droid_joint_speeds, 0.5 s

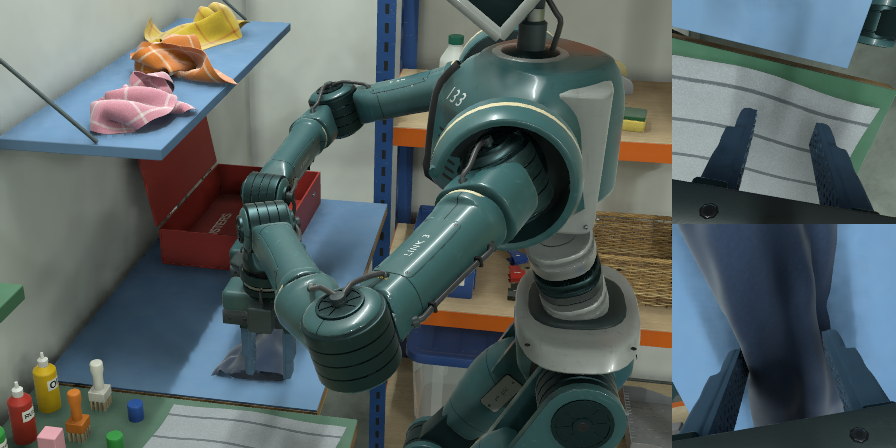R joints 73 11 -94 93 -107 83 -7, 399 27 42, 0 0 -100, 100 1 0, 56. L joints 62 64 -75 128 -107 89 -27, 342 242 93, 1 0 -100, -100 0 -1, 41. Torso joints 385. Base. Camera 58 1268 799, 17 -89 -42, -98 -19 0

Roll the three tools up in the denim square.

[0.08, 0.18, 0.07, 0.14, 0.10, 0.07, -0.06, 0.55, 0.02, -0.17, -0.01, -0.14, -0.02, 0.04, 0.02, 0.68, 0.000, 0.000, 0.000, 0.000]
